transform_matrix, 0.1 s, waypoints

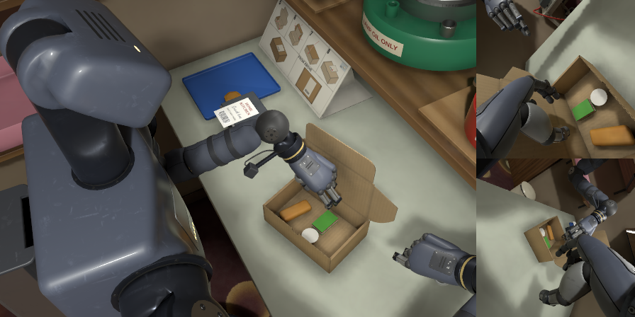R 524 -130 177, 24 36 -90, -66 74 12, 47, tips 15 5 124, 15 89 125, 6 44 74, -10 41 66, -22 39 60. L 439 135 125, 24 9 -97, -38 92 -1, 53, tips 15 -13 124, 23 -81 125, 6 -81 126, -10 -40 66, -21 -39 59. Base. Camera 124 -419 1064, 15 61 -78, 93 -35 -10
right matrix: -0.713 -0.659 0.241 0.524 -0.563 0.742 0.363 -0.130 -0.418 0.123 -0.900 0.177; gripper: 0.047; thumb: 0.015 0.005 0.124; index: 0.015 0.089 0.125; middle: 0.006 0.044 0.074; ring: -0.010 0.041 0.066; little: -0.022 0.039 0.060
left matrix: -0.892 -0.383 0.239 0.439 -0.373 0.924 0.087 0.135 -0.254 -0.012 -0.967 0.125; gripper: 0.053; thumb: 0.015 -0.013 0.124; index: 0.023 -0.081 0.125; middle: 0.006 -0.081 0.126; ring: -0.010 -0.040 0.066; little: -0.021 -0.039 0.059
base: 0.000 0.000 0.000

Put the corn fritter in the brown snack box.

right matrix: -0.720 -0.649 0.248 0.524 -0.553 0.751 0.359 -0.130 -0.419 0.121 -0.900 0.178; gripper: 0.046; index: 0.015 0.088 0.125; ring: -0.010 0.041 0.065; little: -0.021 0.039 0.059
left matrix: -0.860 -0.459 0.224 0.426 -0.451 0.888 0.089 0.154 -0.239 -0.024 -0.971 0.126; ring: -0.010 -0.039 0.065
